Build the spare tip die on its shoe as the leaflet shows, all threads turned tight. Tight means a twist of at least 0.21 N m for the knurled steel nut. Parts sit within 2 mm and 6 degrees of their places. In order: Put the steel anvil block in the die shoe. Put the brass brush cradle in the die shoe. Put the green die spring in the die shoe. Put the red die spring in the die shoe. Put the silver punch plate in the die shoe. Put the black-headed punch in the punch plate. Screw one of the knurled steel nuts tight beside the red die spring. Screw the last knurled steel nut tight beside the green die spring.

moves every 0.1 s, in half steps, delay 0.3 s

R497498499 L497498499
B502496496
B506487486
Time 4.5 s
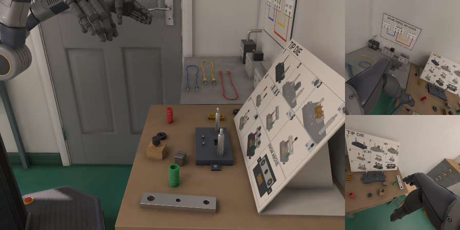C527 R458532426516598513572497430096t515488623i521606624m504606625r487607622l472604602e394551438 L466543529545555429414504449096t515512623i521394624m504394625r487393622l472396602e352551536

R501502497 L501500497 B512475473
B517463461
B520454452
B523447445
B524445442
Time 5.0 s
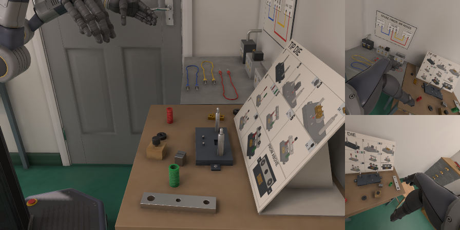C527 R459532415517598511568497426096t515488623i521606624m504606625r487607622l472604602e396551432 L473542518541554426412504454096t515512623i521394624m504394625r487393622l472396602e358551532

B523446443
B521450448
B518457455
B514467464
B510479476
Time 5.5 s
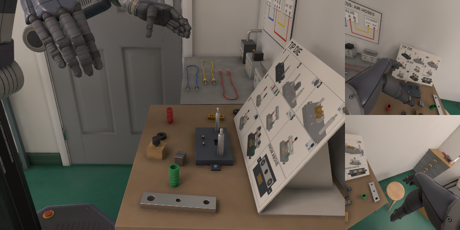C527 R464533368518598508551498414096t515488623i521606624m504606625r487607622l472604602e404551401 L499543465524555420404504473096t515512623i521394624m504394625r487393622l472396602e387551506

B504491490
hold
hold
hold
hold
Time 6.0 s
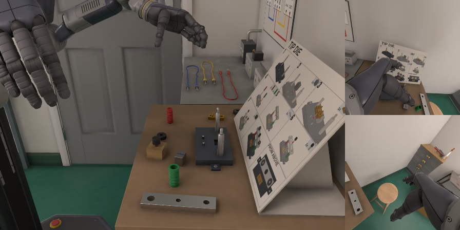C527 R461533347519598507542498409096t515488623i521606624m504606625r487607622l472604602e405551382 L506543440516555418402504483096t515512623i521394624m504394625r487393622l472396602e401551489

hold
hold
hold
hold
hold
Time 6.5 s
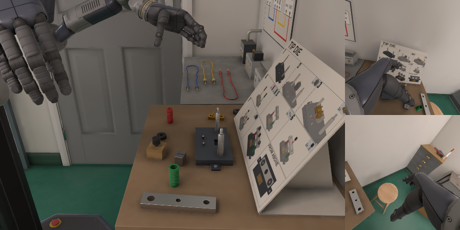C527 R461533348519598506542498409096t515488623i521606624m504606625r487607622l472604602e405551383 L506543441517555418402504483096t515512623i521394624m504394625r487393622l472396602e401551489

hold
R500506500e500508500 L499506499e501508499
R500520500e500520500 L499520499e501520499
R497534500e500534500 L499534501e500534500
R497544500e492542503 L499544501e499540501
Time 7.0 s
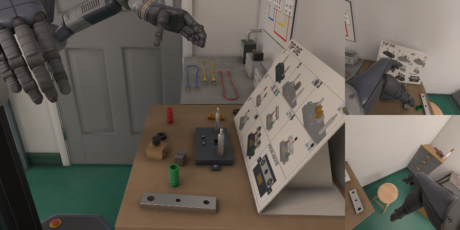C527 R461533348519598506542497409096t515488623i521606624m504606625r487607622l472604602e405551383 L505543441517555418402504483096t515512623i521394624m504394625r487393622l472396602e401551489

R497550500e482542508 L497550500e496540502
R499546501e489540503 L497544500e497540500
R499538501e501540499 L499538501e500540500
R497538500e501540499 L499538501e501540501
R497540500e499540501 L497540500e500540500
